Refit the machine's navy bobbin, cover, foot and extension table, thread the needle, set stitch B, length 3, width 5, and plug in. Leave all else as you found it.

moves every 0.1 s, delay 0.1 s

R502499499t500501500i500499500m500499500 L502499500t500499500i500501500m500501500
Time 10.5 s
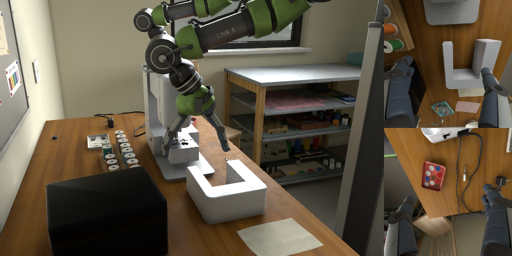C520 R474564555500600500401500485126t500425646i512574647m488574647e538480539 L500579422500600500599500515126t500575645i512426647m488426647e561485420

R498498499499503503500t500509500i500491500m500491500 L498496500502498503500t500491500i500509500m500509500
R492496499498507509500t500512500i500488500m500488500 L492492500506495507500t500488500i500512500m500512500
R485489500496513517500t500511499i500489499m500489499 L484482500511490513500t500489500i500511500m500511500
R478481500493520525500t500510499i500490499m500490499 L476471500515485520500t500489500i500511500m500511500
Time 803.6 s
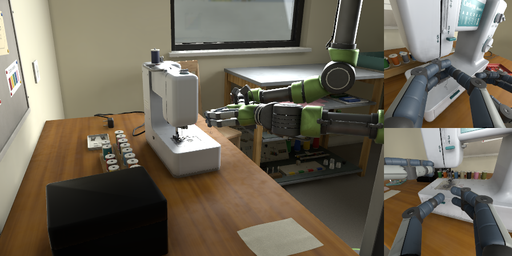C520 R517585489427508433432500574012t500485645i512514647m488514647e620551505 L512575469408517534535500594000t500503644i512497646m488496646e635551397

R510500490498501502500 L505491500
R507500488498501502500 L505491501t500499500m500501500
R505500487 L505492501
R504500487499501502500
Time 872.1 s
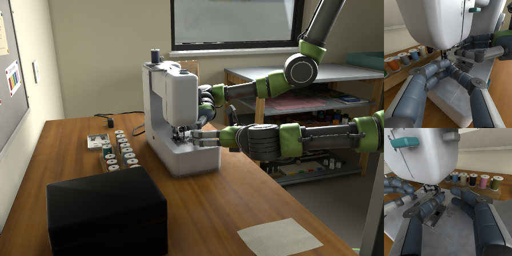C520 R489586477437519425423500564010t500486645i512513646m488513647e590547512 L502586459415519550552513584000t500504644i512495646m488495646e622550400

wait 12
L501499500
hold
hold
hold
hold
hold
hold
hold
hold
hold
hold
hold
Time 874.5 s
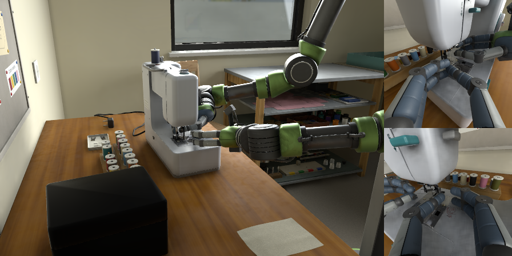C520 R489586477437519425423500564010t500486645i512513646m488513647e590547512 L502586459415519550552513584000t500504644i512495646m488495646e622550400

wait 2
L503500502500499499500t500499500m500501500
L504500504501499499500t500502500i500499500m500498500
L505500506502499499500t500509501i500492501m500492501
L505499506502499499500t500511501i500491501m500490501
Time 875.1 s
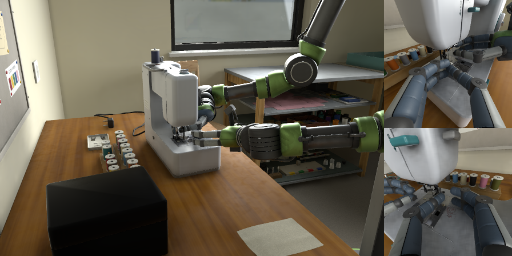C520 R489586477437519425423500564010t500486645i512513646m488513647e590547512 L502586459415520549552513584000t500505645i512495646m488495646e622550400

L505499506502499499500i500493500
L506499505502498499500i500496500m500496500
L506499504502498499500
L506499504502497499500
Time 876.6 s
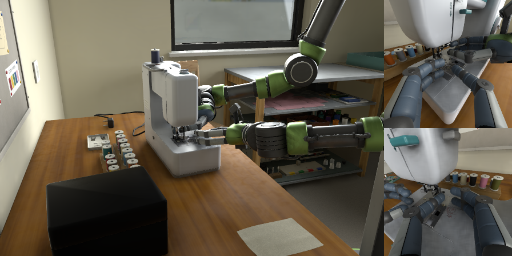C520 R489586477437519425423500564010t500486645i512513646m488513647e590547512 L506586463414520546549507587013t500516646i512485647m488486647e626551399

R513499503498502501500 L498500489504502505500m500497500
R515499503498502502500t500497500i500503500m500503500 L498500487504503505500t500503500i500496500m500496500
R515500503498502502500 L498500487504503506500
R515500503498502502500t500496500i500504500m500504500 L498500487504503505500t500504500i500496500m500497500
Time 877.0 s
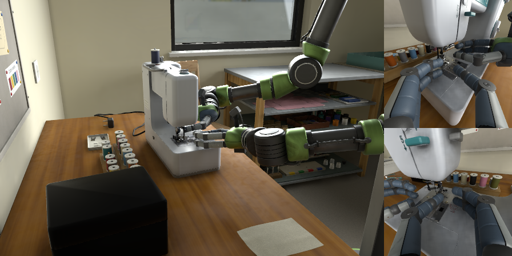C520 R492586478435516426425500566017t500482645i512516646m488516647e594548512 L505586460414514549550506586021t500519646i512482647m488482647e625551399

R514500502497503503500 L498500487504503506500i500498500
R513500501496504503500t500496500i500504500m500504500 L498500488504503505500t500502500
R513500499496505504500t500496500i500504500m500504500 L499500491503502504500
R512499498496505504500t500496500i500504500m500504500
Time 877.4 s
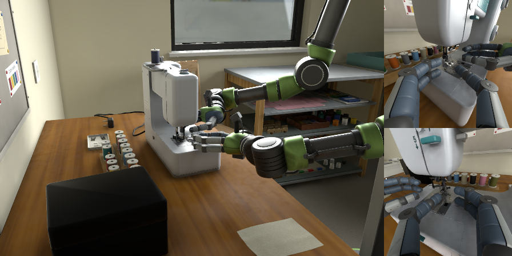C520 R496586479432512428427500568025t500478645i512520646m488520647e599549511 L504586456415507552553505585026t500522646i512479647m488479647e622550399

R513499497496505504500t500496500i500504500m500504500
R513499498496505504500t500496500i500504500m500504500 L501499499
R513499498496505504500t500496500i500505500m500504500
R512499498496504504500m500503500
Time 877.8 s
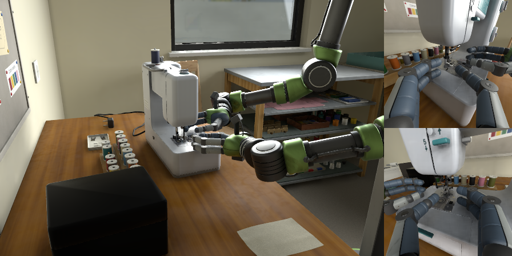C520 R500586478428506431431500572035t500473645i512525646m488525647e605550509 L504587455415505553553505585026t500522646i512479647m488479647e621550399

R509500498497503503500
hold
hold
hold
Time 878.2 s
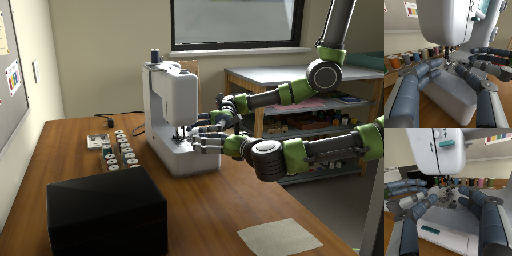C520 R502586478426502433433500574039t500471646i512528646m488527647e609551508 L504586455415505553553505585026t500522646i512479647m488479647e621550399

hold
hold
R501499500
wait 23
R497499500501499499500t500502500i500499500m500498500 L499499497498497500500t500503500i500496500m500496500
R494499501503497498500t500507498i500495499m500494499 L498498493495494499500
R491499501504496497500t500504500i500496500m500496500 L497497491492491498500t500506500i500494500m500494500
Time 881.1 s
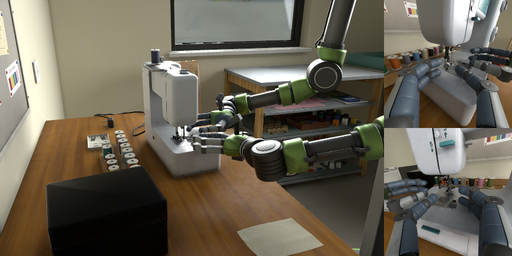C520 R502586478426502433433500574039t500472646i512528646m488527647e609551508 L504586455415505552553505585028t500523646i512478647m488478647e621550399

R490499502505495496500t500502500i500499500m500498500 L496497490490489497500t500503500i500497500m500497500
R489499502505495496500t500507498i500494499m500494498 L496496489490489498500t500506500i500494500m500494500
R489499502505495496500t500504500i500496500m500495500 L496496489490488498500t500503500i500497500m500497500
R489499502505496495500t500503501 L497496489490489498500t500507500i500493500m500493500
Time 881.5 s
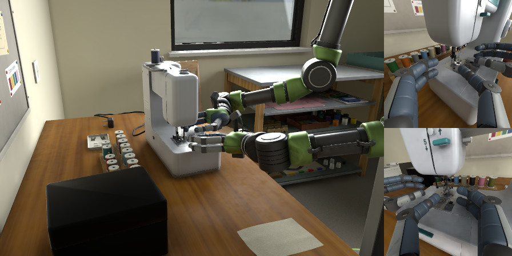C520 R499586478429508430430499571029t500477645i512524646m488522646e604550509 L502586452410512543544513589038t500528646i512473647m488473647e626551398

R489498501505496496500t500502502i500497501m500497501 L497496490491489498500t500503500i500497500m500497500
R490498500504497497500t500502501i500497501 L495496489493491498500t500507500i500492500m500492500
R490498499502497498500t500503500i500496500m500497500 L494497489495494498500t500503500i500497500m500497500
R491499498t500504498i500498499 L492497490497496497500t500508500i500492500m500492500
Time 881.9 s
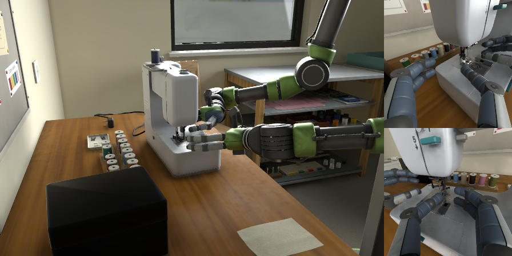C520 R495586479433515427427499568020t500481646i512520647m488518646e599549511 L501585449406518531534521592050t500534646i512467647m488467647e629551398

R490499497501499499500t500509497i500494498m500494498 L491499491498497497500
R490499497501499499500t500501500i500499500m500499500 L491499493
R491499497t500506498i500495499m500495498 L491500495499499499500
R493499498t500497502i500499501m500501501 L492500497
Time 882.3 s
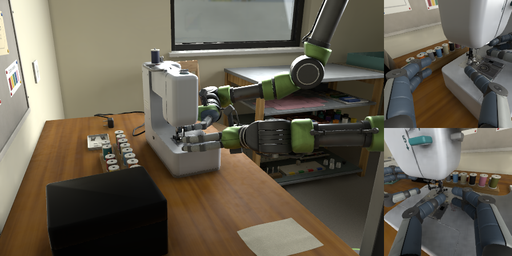C520 R492586478434516426425500567010t500487644i512515645m488514646e595548511 L498585446406521526531523592064t500541646i512460647m488460647e628551398

Rt500503500i500498500m500498500 L492500498
Rt500496502i500501501m500502501 L493499501
L494499504
hold
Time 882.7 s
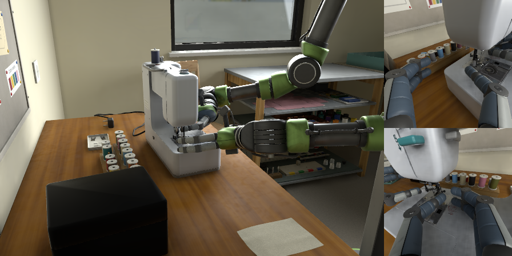C520 R490586478435517426425500566009t500488645i512514646m488513646e593548512 L495585445406522526531523592065t500542646i512459647m488460647e625551399

L499500503
hold
hold
hold
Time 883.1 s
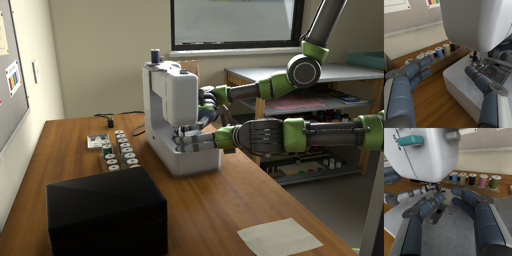C520 R490586478435517426425500566013t500484646i512514646m488514646e593548512 L494585446406522526531523592065t500542646i512459647m488459647e624551399

hold
hold
hold
hold
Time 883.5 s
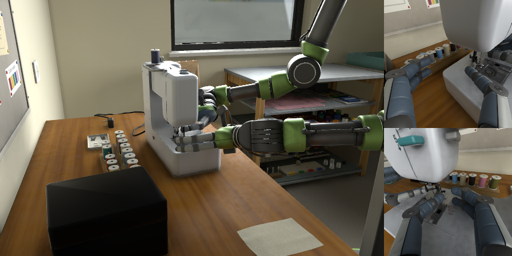C520 R490586478435517426425500566013t500484646i512514646m488514646e593548512 L494585446406522526531523592065t500542646i512459647m488459647e624551399

L503499497499500500500t500501499
L505499496t500497500i500503500m500503500
L508499497t500496500
L510499501t500493499i500505499m500505499
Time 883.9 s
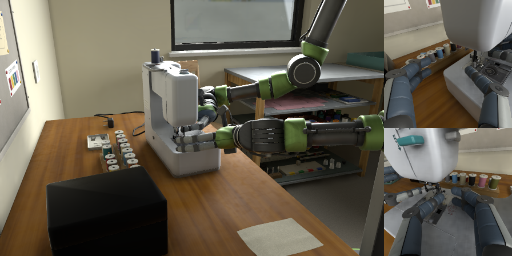C520 R490586478435517426425500566013t500484646i512514646m488514646e593548512 L495585446406522526531524592063t500541645i512461647m488461647e624551399

L512499504t500499500i500500499m500501500
L512499507t500496500i500503500m500503500
L510499508501501499500i500503500m500503500
L507500508502502499500t500495500i500505500m500505500
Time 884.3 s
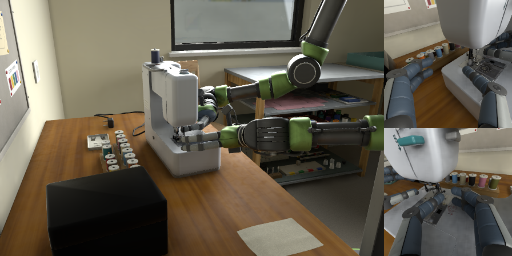C520 R490586478435517426425500566013t500484646i512514646m488514646e593548512 L498585447406522526531524592055t500536645i512464646m488464646e627551398

L505500508503503499500t500495500i500505500m500505500
L504500508503504499500t500495500i500508500m500508500
L504500508503504499500t500495500i500505500m500505500
L504500507503504499500t500495500i500505500m500505500
